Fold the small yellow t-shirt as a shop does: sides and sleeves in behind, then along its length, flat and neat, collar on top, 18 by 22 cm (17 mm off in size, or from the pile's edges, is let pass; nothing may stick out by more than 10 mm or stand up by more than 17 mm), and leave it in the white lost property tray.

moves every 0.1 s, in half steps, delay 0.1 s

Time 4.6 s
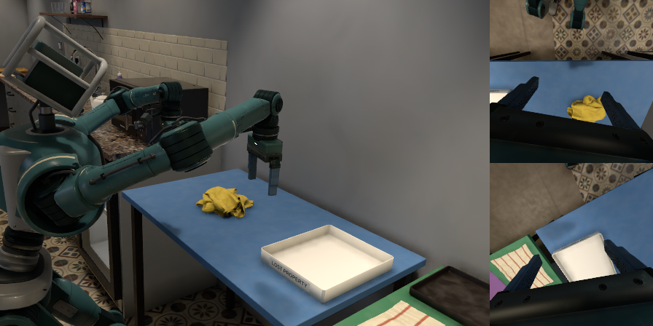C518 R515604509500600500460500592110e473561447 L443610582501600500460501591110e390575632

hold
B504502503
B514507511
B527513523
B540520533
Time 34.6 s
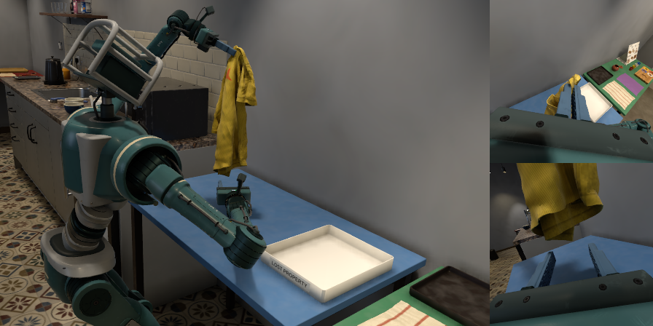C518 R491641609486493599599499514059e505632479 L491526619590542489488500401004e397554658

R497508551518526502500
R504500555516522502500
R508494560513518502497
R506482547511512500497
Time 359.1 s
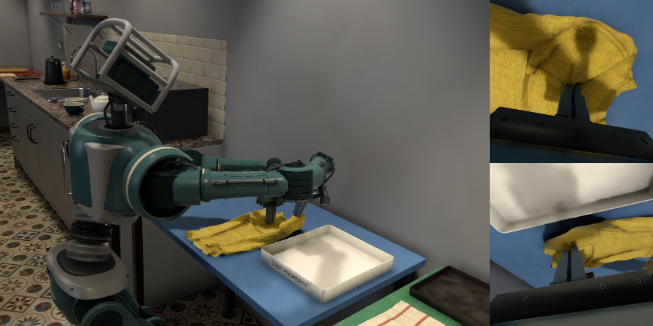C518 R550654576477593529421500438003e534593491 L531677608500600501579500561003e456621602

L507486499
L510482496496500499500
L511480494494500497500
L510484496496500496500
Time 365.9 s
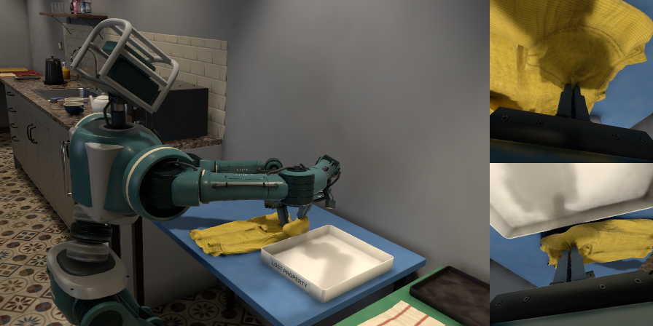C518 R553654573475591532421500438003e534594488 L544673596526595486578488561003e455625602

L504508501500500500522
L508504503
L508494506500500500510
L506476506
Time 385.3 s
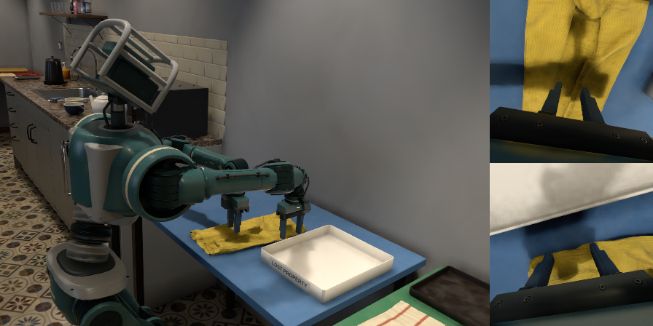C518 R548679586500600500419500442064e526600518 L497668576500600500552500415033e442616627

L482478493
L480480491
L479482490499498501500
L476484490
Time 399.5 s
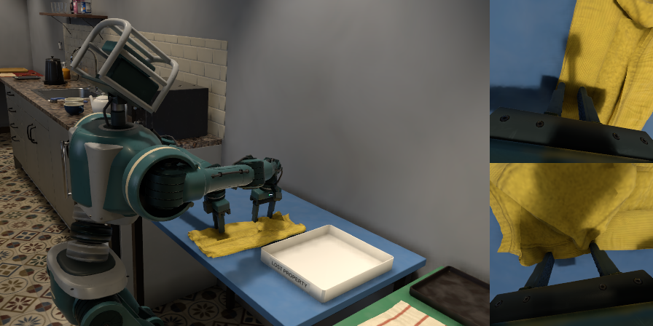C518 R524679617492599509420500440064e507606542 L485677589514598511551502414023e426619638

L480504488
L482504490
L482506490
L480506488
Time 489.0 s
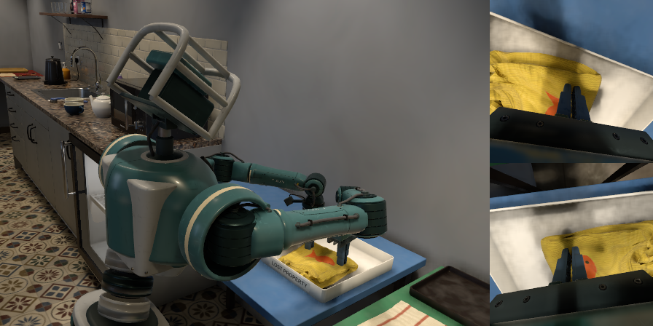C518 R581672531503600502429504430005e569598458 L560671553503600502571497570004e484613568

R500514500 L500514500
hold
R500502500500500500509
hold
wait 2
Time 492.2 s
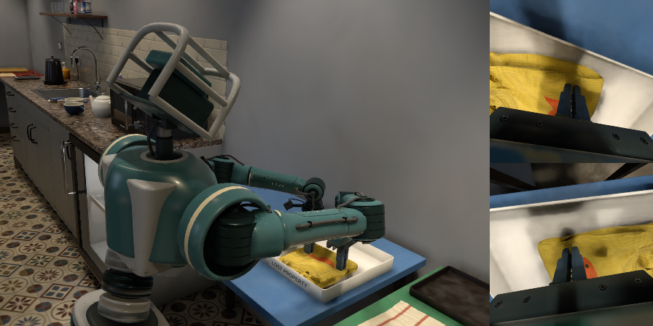C518 R580676531503600502429504430004e568600458 L560674553503600502571497570004e484614567

R506504503 L506502503500502500500
R508502503501504501500 L510502504500504500500
R513502504 L517502506500504500500
R518502504500506500500 L521502507500504500500
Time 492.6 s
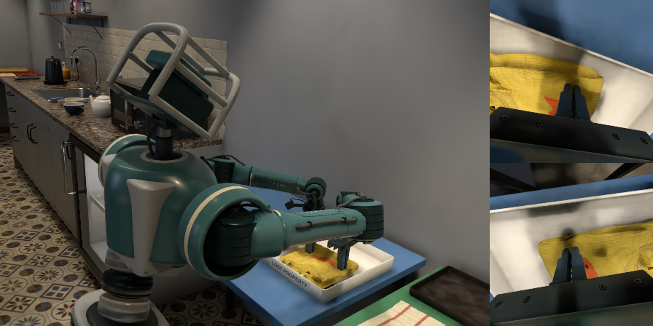C518 R582676532503600502427504431004e568601459 L561674553503600502573497569004e485614567

R518502504500506500500 L523502509500506500500
R520502506500506500500 L522502512500506500500
R520502506500506500500 L524502510501506501500
R520502506500506500500 L523502509503506500500
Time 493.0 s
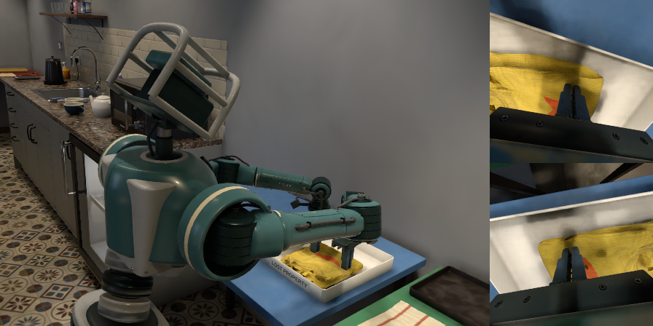C518 R585676533503600502425503434004e567602460 L565674555503600502575497566004e489613563

R520502506500506500500 L523502509501506499500
R520502506500506500500 L522502512500504500500
R517502506500506500500 L521502510500504500500
R515502504 L518502507500504500500
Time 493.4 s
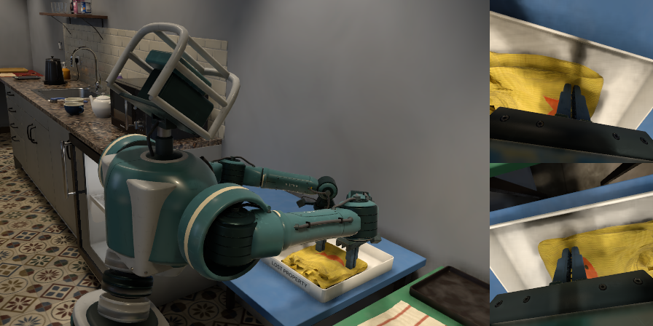C518 R589676534503600502422503437004e566603463 L570674557502600502578497563004e493612557

R511502503500504500500 L511502506500504500500
R507504502 L507502504
R504504501 L506502503
hold
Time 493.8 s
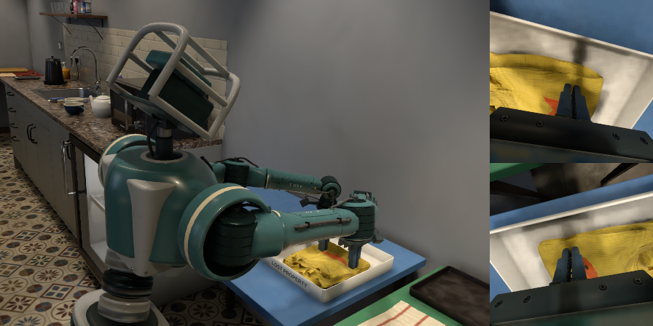C518 R590676534502600502421503439004e565603464 L572674558502600502579497561004e496611552

hold
hold
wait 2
R503504500497500506500 L500502500499500504500
R503504500494500508508 L500504500494500508508
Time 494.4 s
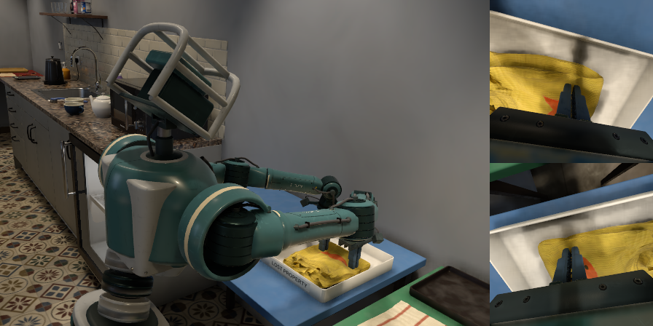C518 R591676534502600502421503439004e565604464 L572674558502600502579497561004e496611551

R499504499494500508500 L497504497494500508500
R494504494494500506514 L494504494494500506514
R490504493 L492504494
R490504493499500501513 L490504493499500501513
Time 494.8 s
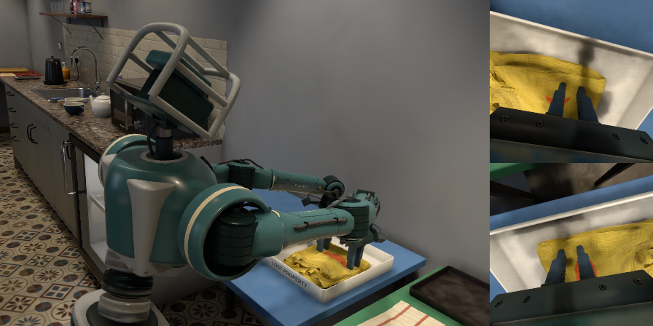C518 R590676534497600498421496439021e563605467 L571674557497600498579503561021e500610543

R490504493 L489506494
R489504491500500500514 L490504493500500500514
R490506490 L489504491
R490504490500500500514 L487504493500500500514
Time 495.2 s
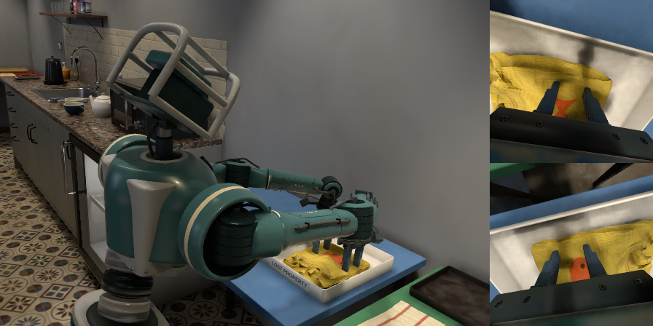C518 R588676532497600498421496439043e565604465 L570674556497600498579503561044e497611550

R489504491 L487506493
R489504491499500501514 L489506491500500503514
R489504491 L489506491
R489504491500500500514 L489504491500500500513
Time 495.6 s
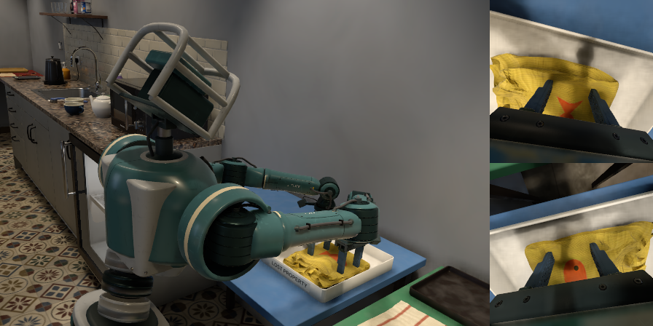C518 R586676530497600498421496439065e566604462 L567674554497600498579504561066e494612554

R489504491 L487506493
R490504490499500501514 L487506493499500501513
R490504490 L487506490
R489504491499500501512 L487504493499500501513
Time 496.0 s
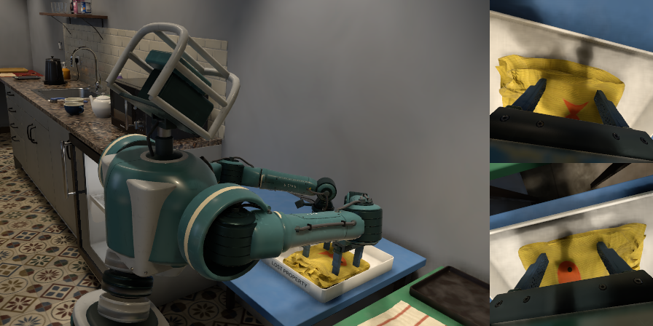C518 R583676529497600498421496439088e568603459 L565674552497600498579503561088e492613558

R490504493 L487506493
R492504491500500500510 L489506491499500501510
R492506491 L489506491
R493504493 L489506494
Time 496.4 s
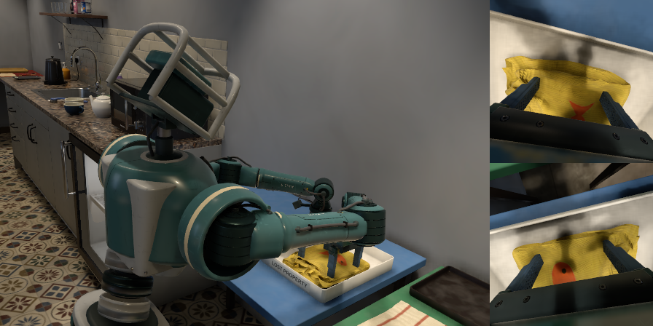C518 R581676527498600498421497439106e569602457 L563674551498600498579503561106e490614560

L493506496
R497504497
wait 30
R499502499 L497504500
R499500499499500501497 L497500500500500503497
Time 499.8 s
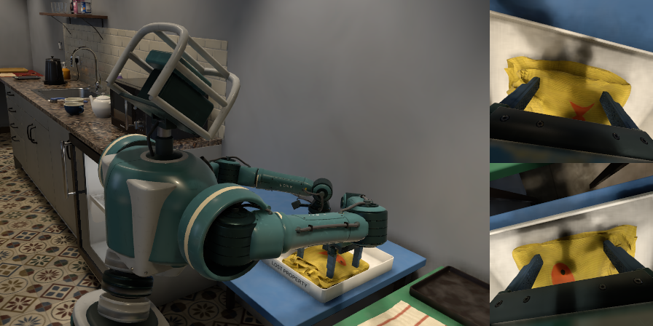C518 R581676527498600498421497439106e569602456 L563674550498600498579503561106e489614561

R500496500 L497496500500500503496
R499490501 L499492499499500501500
R499484501500500503497 L499486499
R500480500 L499482499499502501497
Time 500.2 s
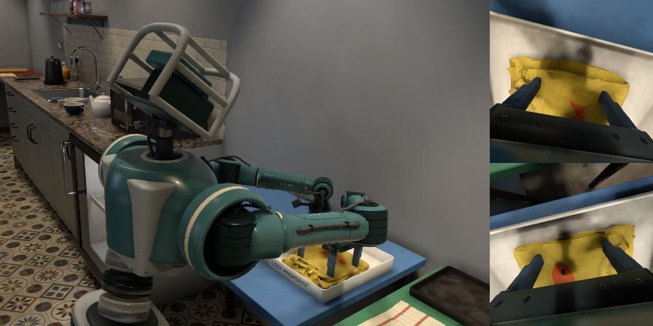C518 R581675527497600498421496439100e569602456 L562673550497600498579504561102e490613562

R501480499 L500482500
R500482500500500500485 L501482499500504500486
R499484499 L500484497
R496486496499500501461 L499484493500502500462
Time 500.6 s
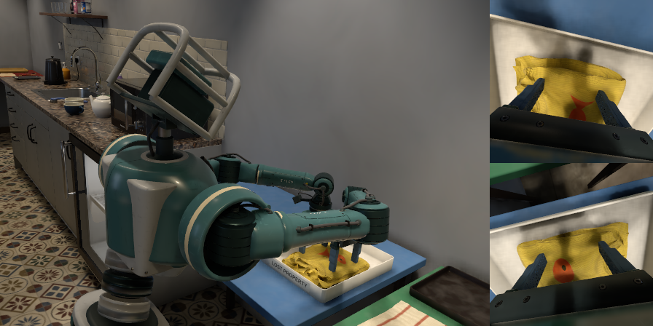C518 R581671527496600498421496439087e570600455 L562669550497600498581504559086e490612562

R490488490 L495488486
R486492486500500500460 L490492479500500500460
R483502486500500500466 L488504481500500500466
R487512490500500500469 L487514487500500500469
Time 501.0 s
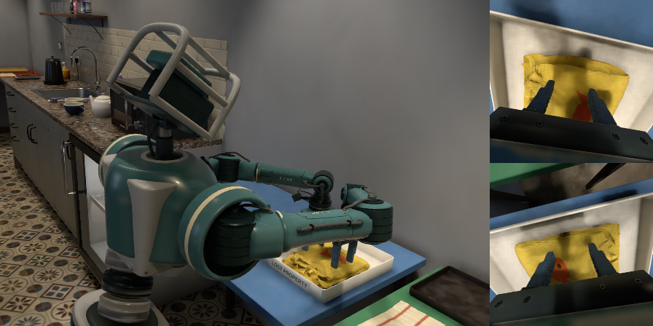C518 R578669524496600498421495439054e571599453 L561667547497600498581504559054e489611563

R492520494 L492520494
R497520497500500500486e500504500 L496518499500500500486
R499520499e499502504 L499518499
R500518500 L500520500
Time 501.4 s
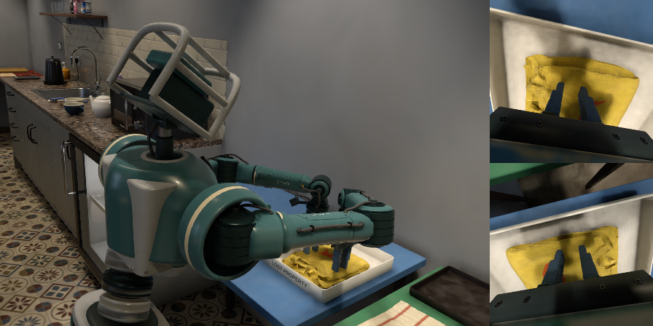C518 R577672523496600497421495439027e571600452 L559670546497600498581504559027e488613564

R499516501 L500518500
R500512500500500500497 L500512500
R500508500 L500506500500500500497
R500506500 L500506500500500500496
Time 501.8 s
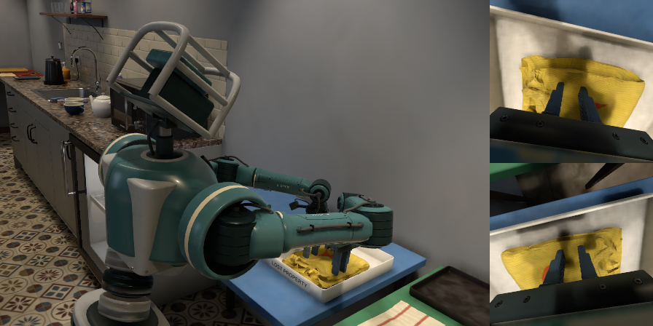C518 R577675523496600497421495439024e571601452 L560673546497600498581504559024e488614563

R500504500
L500502500500500500503
hold
R500502500500500500503
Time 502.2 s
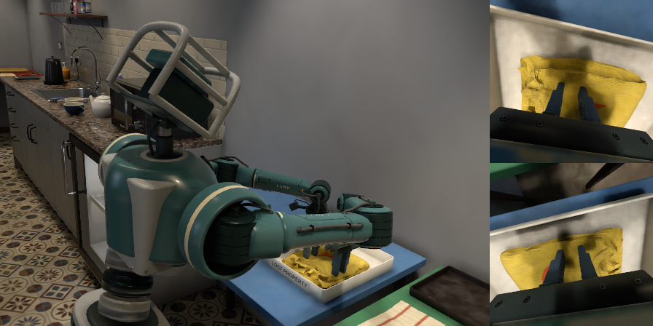C518 R577676523496600497421495439024e571601453 L560674546497600498581504559026e488614563

hold
hold
R500500500500500500497
hold
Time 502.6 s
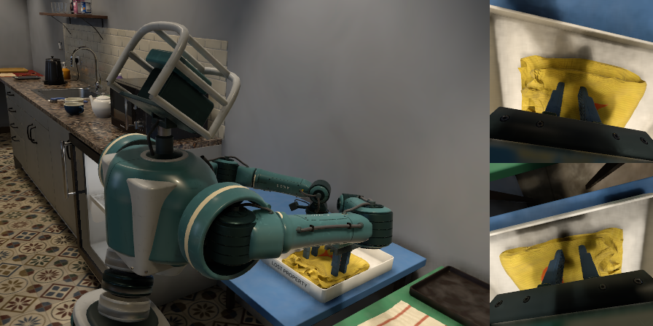C518 R577676523496600498421495439025e571601452 L560674546497600498581504559026e488614563

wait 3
R500502500 L500502500
R500504500500500500503 L500504500
hold
R500504500 L500504500
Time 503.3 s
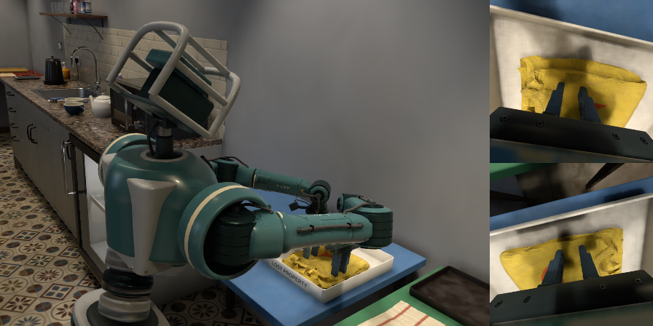C518 R577676523496600498421495439026e571601452 L560674546497600498581504559026e488614563

R500504500500500500497
L500504500
R500504500
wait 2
R500504500
R500504500500500500503
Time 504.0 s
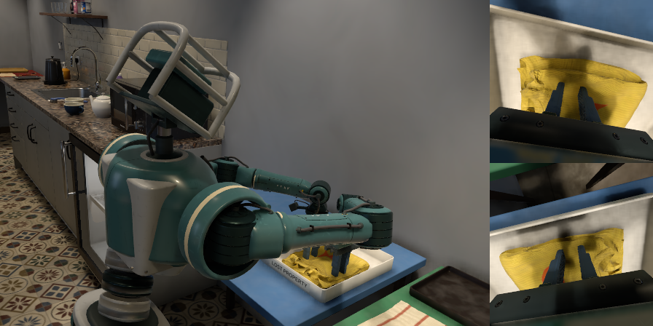C518 R577676523496600498421496439024e571601452 L560674546497600498581504559026e488614563

hold
hold
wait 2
R499504499500500500507 L499504499500500500508
R499504496500500497500 L497504497500500497500
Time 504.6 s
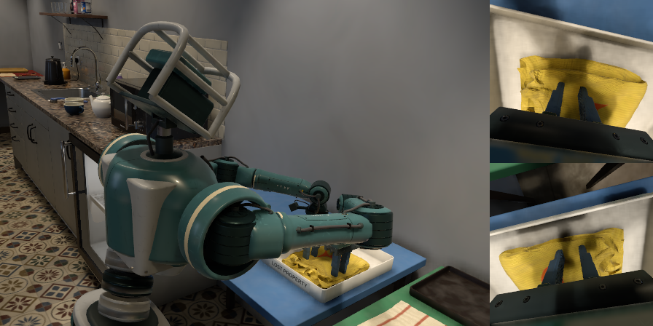C518 R577676523496600498421496439030e571601452 L560674546497600498581504559026e488614563

R497504494501500496511 L496504496500500497517
R493506493 L493504496
R492504491500500500512 L492504494500500500512
R492504491 L490504493
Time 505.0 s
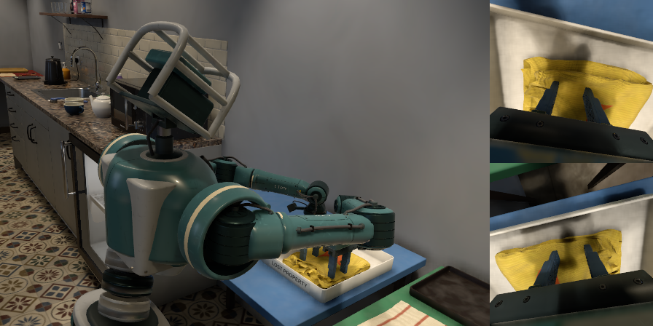C518 R576676522498600499421498439048e571601451 L558674545498600498581502559048e487615564

R492504491499500501512 L490504493500500500512
R490506493 L490506493
R490504493500500500512 L490504493500500500512
R490506493 L490504493
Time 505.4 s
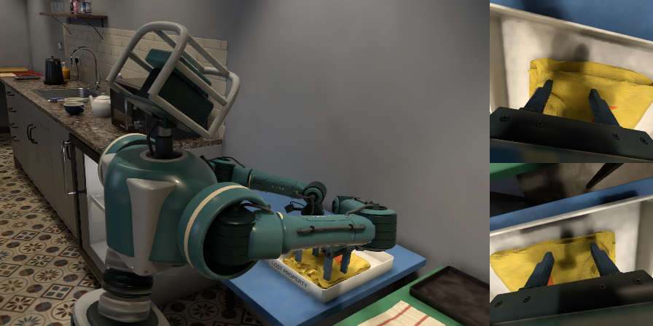C518 R574676521498600499421498439068e572601449 L556674543499600498581502559068e485615566

R492504491499500501511 L490504493499500501512
R490504490499500501500 L490504493
R490504490499500501512 L490504493501500501512
R489506491 L490506493
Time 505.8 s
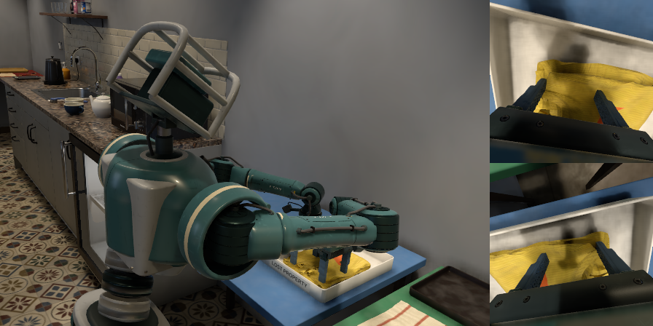C518 R572676519499600499421498439088e572601448 L555674542499600498581502559088e484616567

R490504493499500501511 L489504494499500501510
R490506493 L489504494
R492506491499500501506 L492504494499500501506
R493506493 L493504493
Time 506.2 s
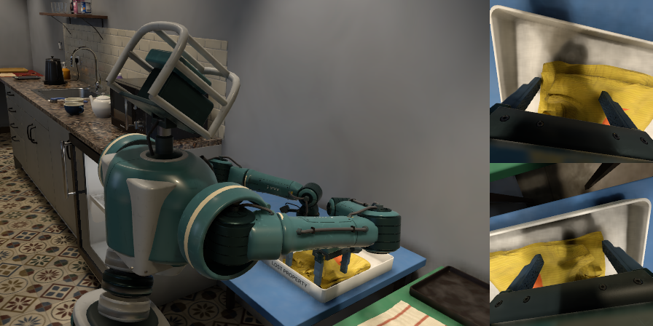C518 R570676518499600499421498439107e573600446 L553674540499600499581501559107e483616568

R494504494 L493504496
hold
hold
hold
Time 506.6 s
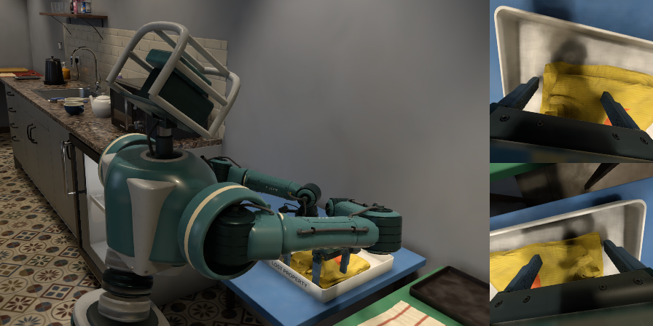C518 R569676517499600499421499439109e573600445 L552675540499600499581501559109e482616569

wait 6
L500502500
R499500499 L500498500
R499494499 L500490500
R501486499 L500482500
R501478499 L500474503499502501500
R501472499497500500496 L501472504499502501497
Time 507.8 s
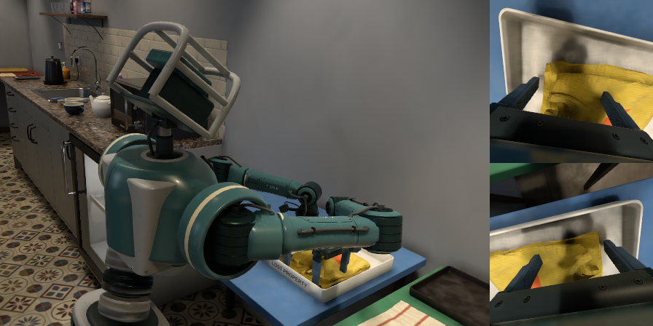C518 R569675517498600499421498439109e573600445 L552673540499600499581502559109e483615569

R501470499 L503474506
R501468499500500500490 L506480506
R501466496501498499500 L510486510501498499500
R502464493501496499491 L513492516501498499496
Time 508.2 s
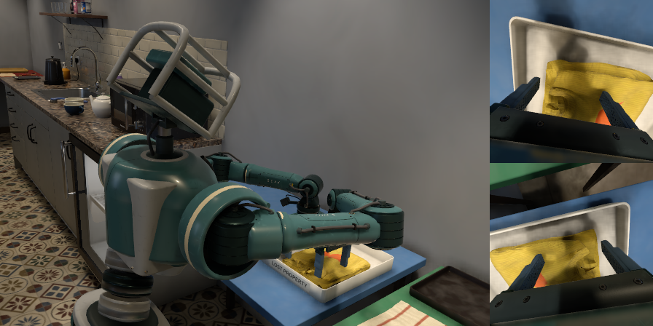C518 R570669517498600498421497439097e573597445 L552667541498600498581503558106e483613569

R502462487500494500500 L515496521501498499500
R500462483500494500490 L519498526503496497500
R499460482501492499500 L522498529
R500460483501492499484e502472479 L522500529503498497497
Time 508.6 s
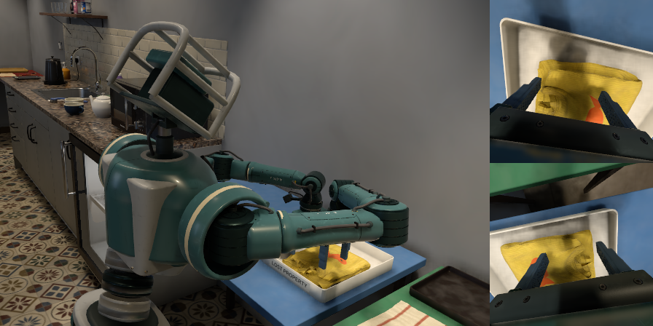C518 R570661515499600499423498436080e574593441 L555666545499600499580501560102e484611569

R502462484501494499500 L521504524501498499500
R503462486501496496481 L519508523
R503464486501496496500 L515510519
R503470489503496497484 L511514514501500499500
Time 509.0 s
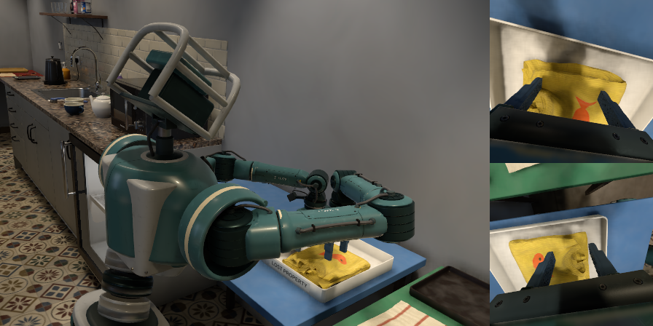C518 R570653511501600500426501433055e574588437 L560667550500600500579500561099e486611567

R502476493503498497500 L506520509
R501484496501498499489 L501524504
R501488499501500499500 L500524500
R503490500501500499500 L500522500
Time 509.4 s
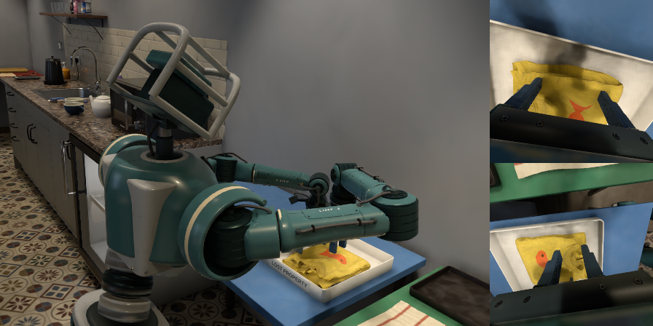C518 R570648509503600502428503431031e574586434 L561671552501600501579499561099e487612565

L500516500
L500510500500500500497
R500500500
L499502499500500500490
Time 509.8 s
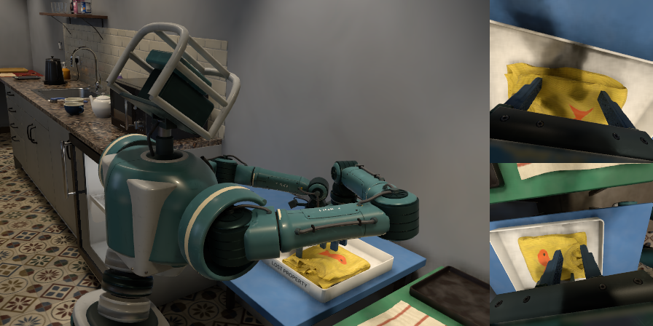C518 R571646509503600502428504431031e574586433 L561674552501600501579499561098e487614565

hold
L500502500500500500510
hold
L500500500
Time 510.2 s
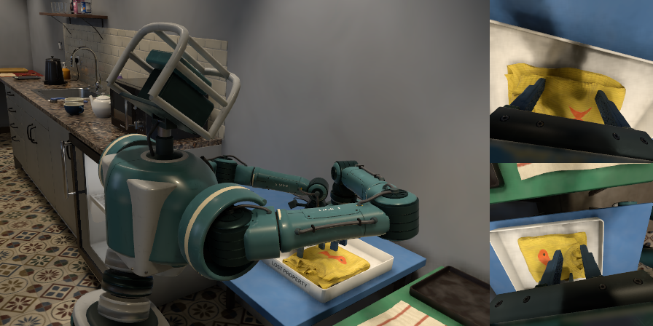C518 R571646509503600502428504431031e574586433 L561674552501600501579499561088e487614565

hold
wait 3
L500502500
L500504500
hold
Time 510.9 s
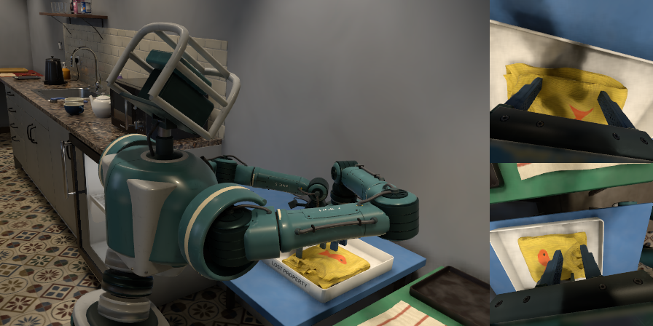C518 R571646509503600502428504431031e574586433 L561674552501600501579499561098e487614565

hold
L500504500
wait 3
L499504501
L497504503
hold
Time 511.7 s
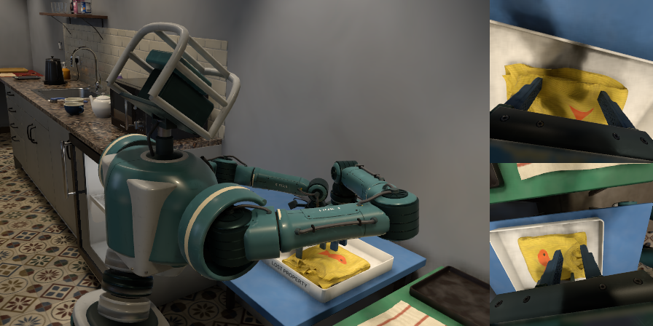C518 R571646509503600502428504431031e574586433 L561674552501600501579499561098e487614565

L497502506
L496504507
L491504511
L490504513
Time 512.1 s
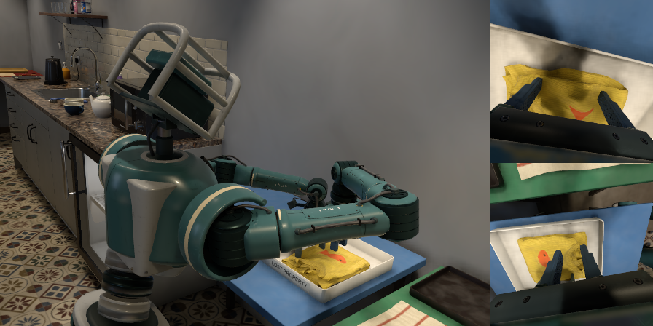C518 R571646509503600502428504431031e574586433 L561674553501600501579499561098e486614565

R500500500 L489504514
L490504513
L490504513
L490504513
